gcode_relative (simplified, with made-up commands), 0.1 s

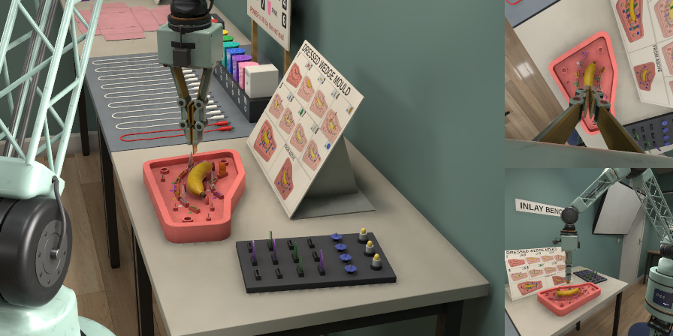R 701 -396 947, -2 0 -100, -56 -83 1, 1. Base. Camera -959 -50 1653, 87 -25 -42, -28 -96 0

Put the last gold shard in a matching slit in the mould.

G91 G1 X13.7 Y5.9 Z-4.5 A-0.1 B0.3 C-0.9 S0.0
